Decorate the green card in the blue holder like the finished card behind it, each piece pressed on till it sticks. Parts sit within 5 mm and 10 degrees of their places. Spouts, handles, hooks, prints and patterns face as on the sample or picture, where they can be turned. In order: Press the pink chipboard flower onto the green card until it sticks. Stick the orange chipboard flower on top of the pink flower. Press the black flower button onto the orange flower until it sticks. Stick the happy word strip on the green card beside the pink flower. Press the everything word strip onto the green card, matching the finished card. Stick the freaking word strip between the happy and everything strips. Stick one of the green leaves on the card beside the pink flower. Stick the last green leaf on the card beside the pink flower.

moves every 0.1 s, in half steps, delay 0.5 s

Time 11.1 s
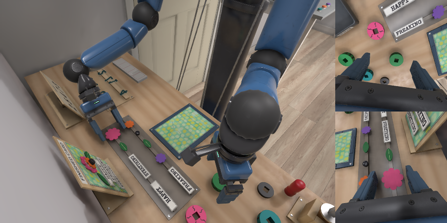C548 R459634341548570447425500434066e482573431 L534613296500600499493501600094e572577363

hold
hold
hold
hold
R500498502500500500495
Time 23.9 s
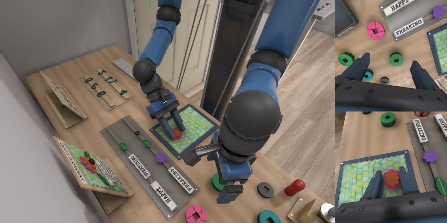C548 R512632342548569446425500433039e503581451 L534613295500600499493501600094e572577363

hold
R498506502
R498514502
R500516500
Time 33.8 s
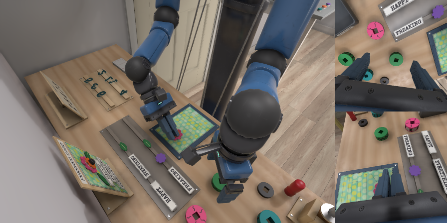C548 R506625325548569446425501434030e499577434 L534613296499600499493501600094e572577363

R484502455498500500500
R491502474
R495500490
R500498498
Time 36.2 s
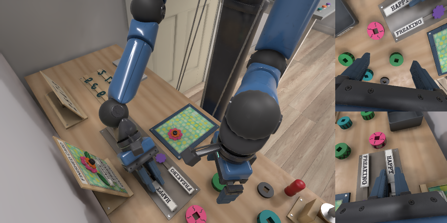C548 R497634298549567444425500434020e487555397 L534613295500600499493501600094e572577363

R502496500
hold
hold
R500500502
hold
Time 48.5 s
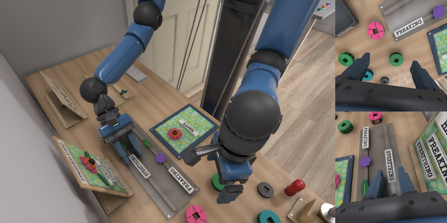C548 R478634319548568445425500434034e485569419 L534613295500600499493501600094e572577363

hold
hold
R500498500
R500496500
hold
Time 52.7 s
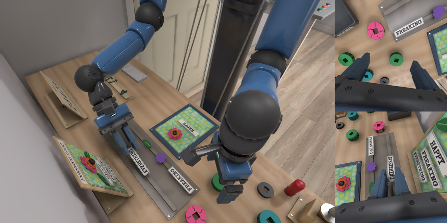C548 R478623319548568445425500434020e486571421 L534613295500600499493501600094e572577363

R567496563
R574500568
R576500570
R576500570
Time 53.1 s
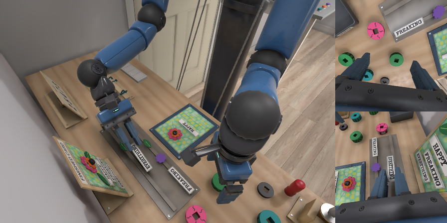C548 R483620323548569445425500434020e490574427 L534613295500600499493501600094e572577363

R576500570
R576500570
R574500570
R574500568
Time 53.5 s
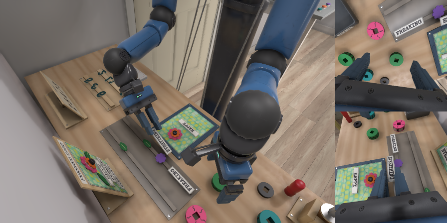C548 R498619338548569445425500434020e500580445 L534613296500600499493501600094e572577363

R569502564
R557510553
R542518540
R525520523
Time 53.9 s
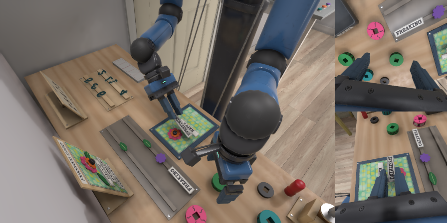C548 R515619354548569445425500434020e506581463 L534613295500600499493501600094e572577363

R508518508
R500512502
R500504500
hold
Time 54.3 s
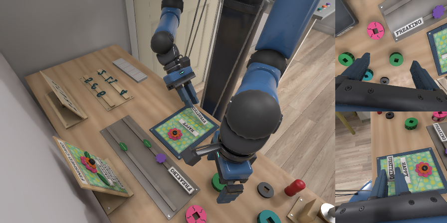C548 R528621366548568445425500434020e507579477 L534613296499600499493501600094e572577363

hold
R500502498
R502506496
R504514496
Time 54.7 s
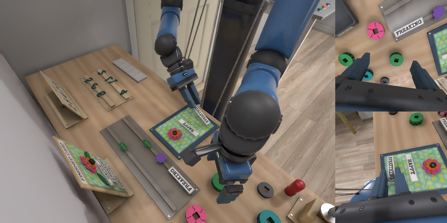C548 R529624367548568445425500434020e507579479 L534613295500600499493501600094e572577363

R504520496
R500526500
R496532504
R496530506
R498524504
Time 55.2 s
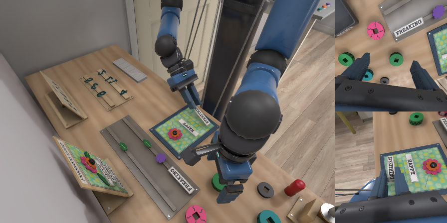C548 R529625366548568445425500434020e506579478 L534613296500600499493501600094e572577363

R498516502
R498510500500500500510
R498506500500500502505
hold
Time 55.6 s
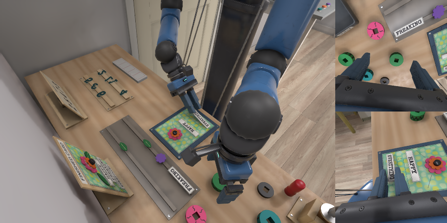C548 R529632366548568445425500434020e506579477 L534613295500600499493501600094e572577363

R500500500500500500500
hold
hold
hold
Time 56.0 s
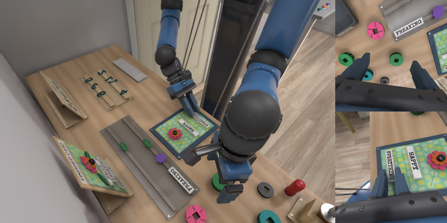C548 R529635367548568445425500434020e507579477 L534613296499600499493501600094e572577363

hold
hold
R500490500
R502482498500500500475
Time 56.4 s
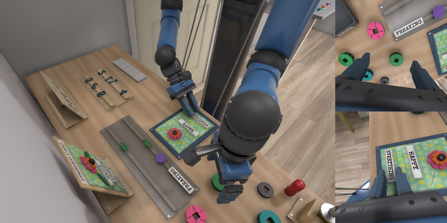C548 R529635367548568445425500434025e507579477 L534613296500600499493501600094e572577363

R513486487
R523492475
R526496469
R524500471
R515502483
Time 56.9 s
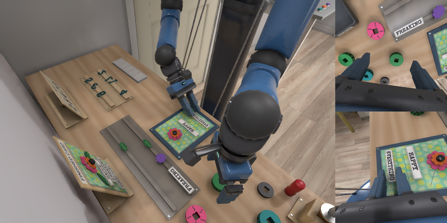C548 R529633366548568445425500434025e506579477 L534613296500600499493501600094e572577363

R506502496
R500508500
R500514500
R502518500
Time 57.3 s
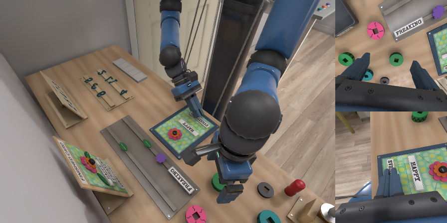C548 R534632360548568445425500434000e505580472 L534613295500600499493501600094e572577363

R502520498
hold
hold
hold
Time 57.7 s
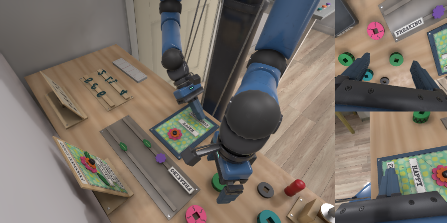C548 R535634360548568445425500434000e505580471 L534613296500600499493501600094e572577363

R498506506
R498494504
R509488489
R523488475
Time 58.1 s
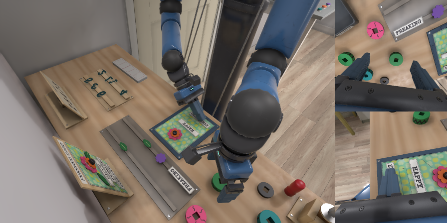C548 R536634359549567444425499434000e505580470 L534613296499600499493501600094e572577363

R527498473
R523506475
R513510485
R500512500
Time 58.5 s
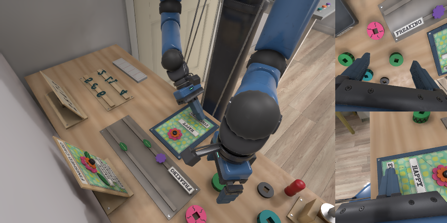C548 R536633358548568445425500434000e505580470 L533613295500600499493501600094e572577363

R485506517
R472504534
R462504546
R459506550
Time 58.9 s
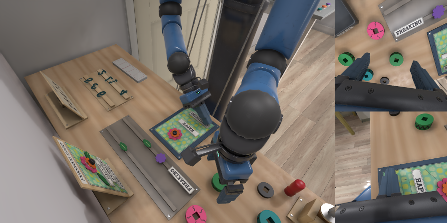C548 R541634353548568445425500434000e505581464 L534613295499600499493501600094e572577363

R464506544
R472506534
R483500521
R493494510
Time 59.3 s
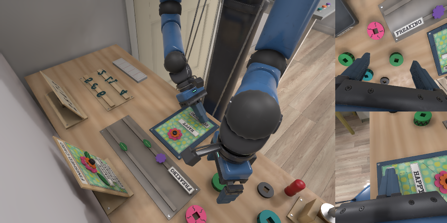C548 R535634359548568445425500434000e505580471 L534613296499600499493501600094e572577363

hold
hold
hold
R500488500
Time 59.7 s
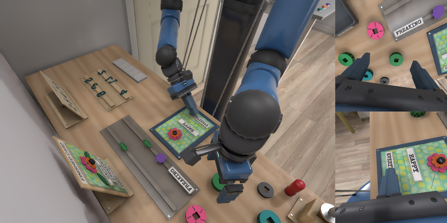C548 R529634367548568445425500434000e507579477 L534613296499600499493501600094e572577363

R498478496500500500534
R493472478
R485470453
R476478429
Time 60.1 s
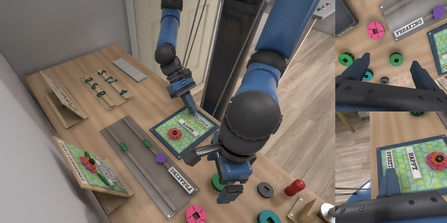C548 R529633367548568445425500434000e507579478 L534613295500600499493501600094e572577363

R469490411
R467496404
R467498404
R467500404
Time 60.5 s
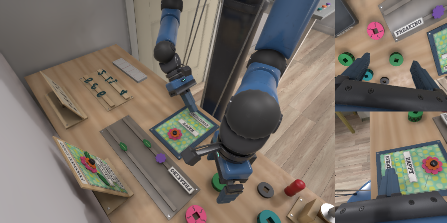C548 R527627362548568445425500434002e507580473 L534613296499600499493501600094e572577363

R467500406
R467498406
R469498408
R474500419
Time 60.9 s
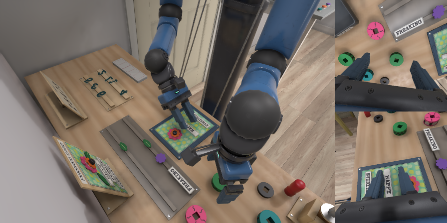C548 R520626341548568445425500434034e504581452 L534613295500600499493501600094e572577363

R477500435
R484498457
R491498474
R495498490
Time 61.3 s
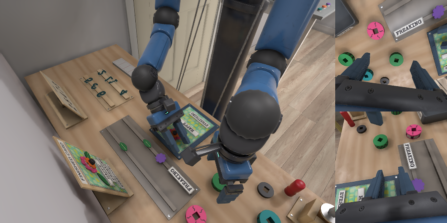C548 R513626320549568445425500434034e500576430 L534613296500600499493501600094e572577363

hold
hold
hold
R500512500
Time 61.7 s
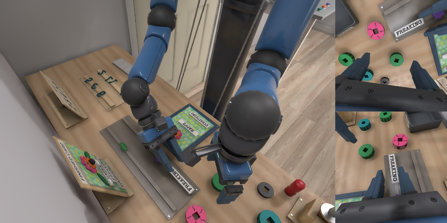C548 R509626309548568445425500434034e497571418 L534613295500600499493501600094e572577363

R500522502
R500528502
R500530500
R500522500
R500512500
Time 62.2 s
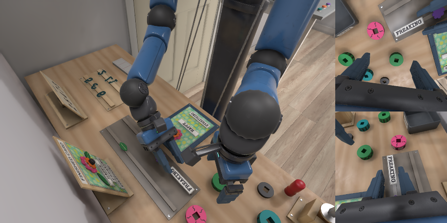C548 R509626309548568445425500434034e497571418 L534613296500600499493501600094e572577363

R500504500
hold
R500500500500500500482
hold
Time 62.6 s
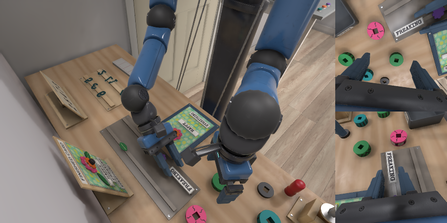C548 R509633309548568445425500434034e496570416 L534613295500600499493501600094e572577363

hold
hold
hold
hold
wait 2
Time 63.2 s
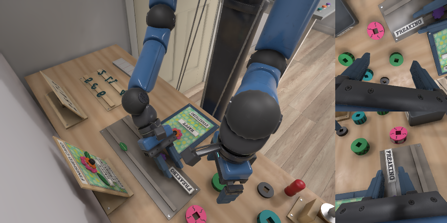C548 R509634309548568445425500434034e496570416 L534613295500600499493501600094e572577363

R500496502
hold
hold
R500498500
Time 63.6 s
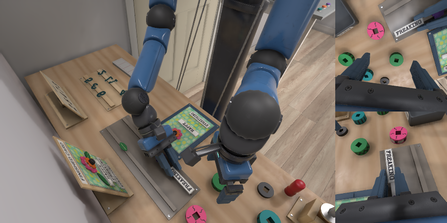C548 R509634309548568445425500434020e496570416 L534613295500600499493501600094e572577363

hold
hold
hold
hold
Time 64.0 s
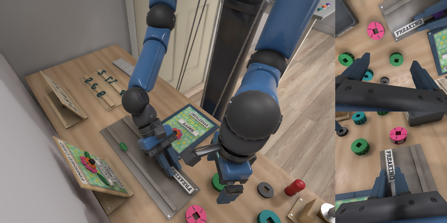C548 R509634309548568445425500434020e496570416 L534613295500600499493501600094e572577363

hold
R500498502
R500496502
R500494500
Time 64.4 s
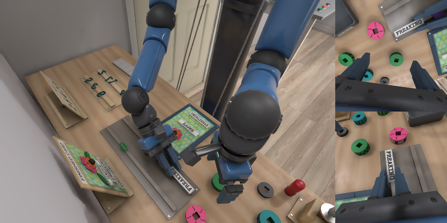C548 R509633309548568445425500434020e496570416 L534613295500600499493501600094e572577363

R500492500
R500490500
hold
hold
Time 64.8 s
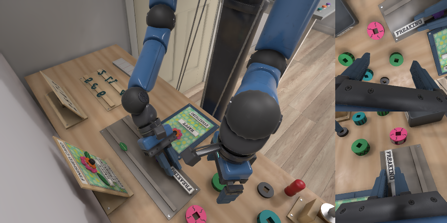C548 R509633309548568445425500434020e496570416 L534613295500600499493501600094e572577363

hold
R500490502
R500480506
R505474522
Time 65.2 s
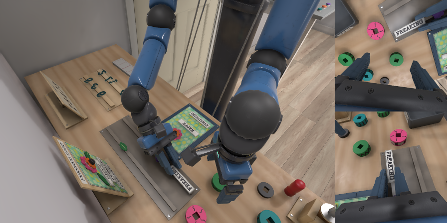C548 R509632309548568445425500434020e497570417 L534613295500600499493501600094e572577363

R510472544
R516480569
R519492589
R521500599
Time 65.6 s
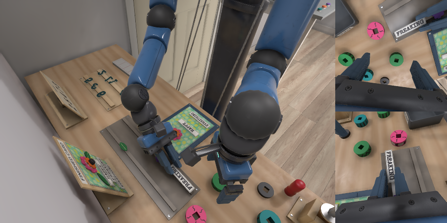C548 R509630309548568445425500434020e497571418 L534613295500600499493501600094e572577363

R523500601
R523500601
R521502601
R521502599
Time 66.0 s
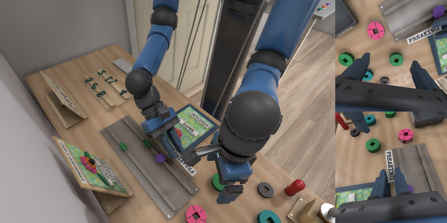C548 R512625323548568445425500434020e500577434 L534613295499600499493501600094e572577363

R521502595
R518510579
R513518557
R508522532
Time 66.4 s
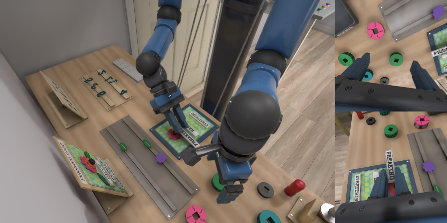C548 R517625346548568445425500434020e505581457 L534613295499600499493501600094e572577363

R503520510
R500512502
hold
hold
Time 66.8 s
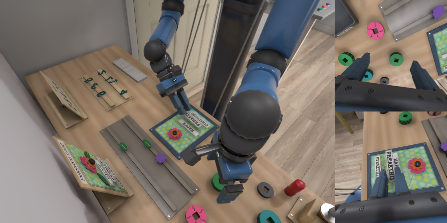C548 R521628364548568445425500434020e508580474 L534613296499600499493501600094e572577363

hold
R500504500
R500510500
R498514500
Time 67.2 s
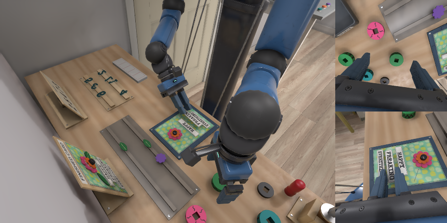C548 R521630365548568445425500434020e509579475 L534613295500600499493501600094e572577363

R498518500
R500516500500502500500
R500510500500502500510
R500504502500500500505
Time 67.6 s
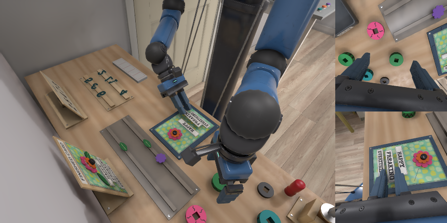C548 R521631365548568445425500434020e509579475 L534613296499600499493501600094e572577363

R500502500
hold
hold
hold
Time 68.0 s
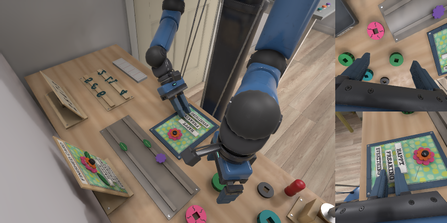C548 R521635365548568445424500435020e508579474 L534613296500600499493501600094e572577363

hold
hold
R500490502
R502482498500500500475
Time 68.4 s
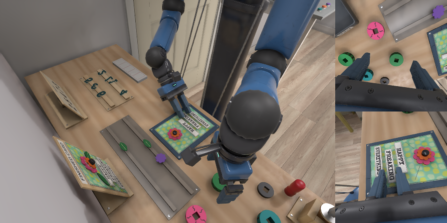C548 R521635365548568445425500434025e508580474 L534613296499600499493501600094e572577363

R511486487
R523490475
R526496469
R524500471
R515502483
hold
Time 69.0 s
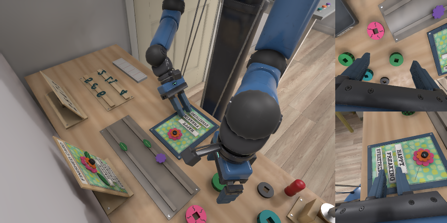C548 R522632364548568445425500434025e508580474 L534613296500600499493501600094e572577363

R500508500
R500516500
R502518500
R502520498
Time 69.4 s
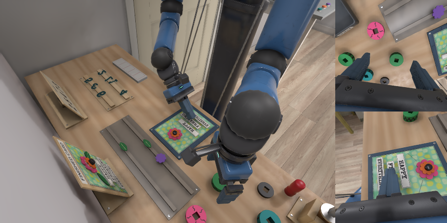C548 R527632358548568445425500434000e506580470 L534613295500600499493501600094e572577363

hold
R498522504
hold
hold
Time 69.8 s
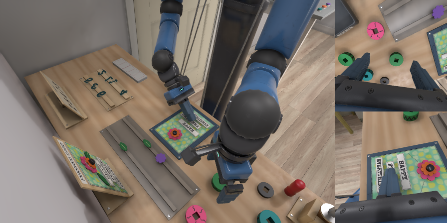C548 R527634358548567444424500434000e506580469 L534613296499600499493501600094e572577363

R498508504
R498494504
R509490489
R523490475
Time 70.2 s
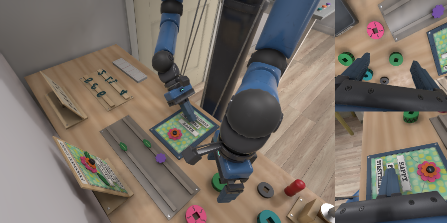C548 R527634358549567443425500434000e506580469 L534613296499600499493501600094e572577363

R526498471
R523504473
R511510487
R500510500
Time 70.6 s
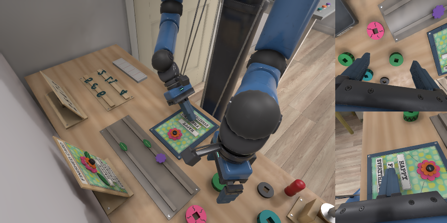C548 R527633357548568445424500434000e506581468 L533613295500600499493501600094e572577363

R485508519
R474506533
R464506546
R459506550
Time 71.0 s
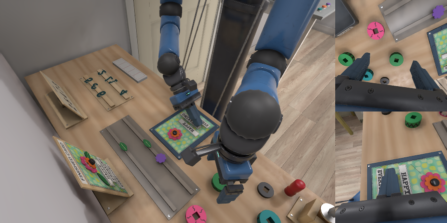C548 R532634352548568445425500434000e505581463 L534613295499600499493501600094e572577363

R464506544
R472506534
R483500521
R493496510
